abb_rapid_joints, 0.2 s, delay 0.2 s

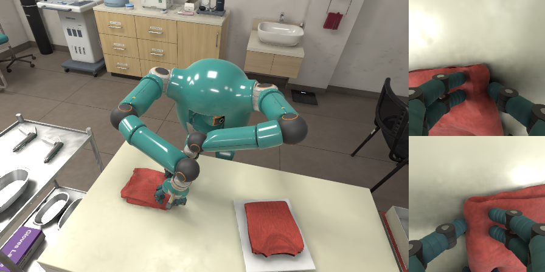R joints 124 33 -86 75 -85 102 -23, 534 -53 784, -10 -34 -93, 4 -94 34, 24, tips 0 -20 144, 12 21 146, -12 21 146. L joints 133 47 -98 113 -84 49 165, 436 -58 785, 3 -36 -93, 29 90 -33, 24, tips 0 21 145, 12 -20 146, -12 -20 146. Torso joints 320. Base. Camera 1024 155 1545, -75 -14 -64, -22 97 5
T_ROB_R: MoveAbsJ [123.7,32.9,-86.3,75.4,-84.6,102.4,-22.9], vmax, fine, tool0;
T_ROB_R: g_MoveTo 24.0;
T_ROB_R: Set_thumb [0.0,-19.9,144.1];
T_ROB_R: Set_index [11.5,21.1,146.3];
T_ROB_R: Set_middle [-11.5,21.2,146.1];
T_ROB_L: MoveAbsJ [132.8,47.5,-98.2,113.3,-83.6,48.6,165.2], vmax, fine, tool0;
T_ROB_L: g_MoveTo 23.8;
T_ROB_L: Set_thumb [0.0,20.9,144.8];
T_ROB_L: Set_index [11.5,-20.2,146.3];
T_ROB_L: Set_middle [-11.5,-19.7,146.2];
Set_torso [319.7];
Set_base [0.0,0.0,0.0];

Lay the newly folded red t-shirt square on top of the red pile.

T_ROB_R: MoveAbsJ [125.0,31.9,-88.9,74.5,-83.5,102.4,-23.0], vmax, fine, tool0;
T_ROB_R: g_MoveTo 0.0;
T_ROB_R: Set_thumb [0.0,3.3,135.2];
T_ROB_R: Set_index [11.5,0.9,139.3];
T_ROB_R: Set_middle [-11.5,1.1,139.1];
T_ROB_L: MoveAbsJ [131.5,47.9,-97.3,112.6,-82.1,48.0,161.4], vmax, fine, tool0;
T_ROB_L: g_MoveTo 0.0;
T_ROB_L: Set_thumb [0.0,-2.2,135.6];
T_ROB_L: Set_index [11.5,-0.7,140.0];
T_ROB_L: Set_middle [-11.5,-1.2,139.0];
